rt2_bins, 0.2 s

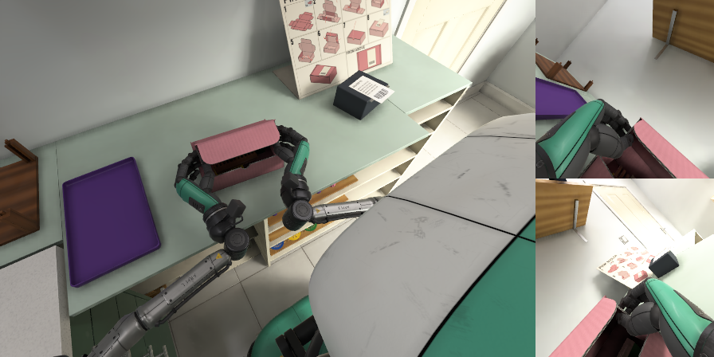R 526 -97 1002, 99 14 -3, 15 -97 19, 0, tips 16 41 124, 22 56 126, 4 53 127, -12 50 121, -28 52 110. L 547 99 1008, 86 -50 -4, -49 -82 -29, 1, tips 17 -40 123, 21 -57 126, 4 -53 126, -12 -48 121, -28 -49 109. Base. Camera 144 133 1464, 49 -26 -83, -50 -86 -3

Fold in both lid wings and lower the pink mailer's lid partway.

0 127 128 128 130 128 127 255 129 128 127 128 128 128 128 129 128 128 128 128 129 127 128 128 128 127 127 129 128 246 128 133 129 128 125 129 128 125 129 129 126 129 128 126 128 128 128 128
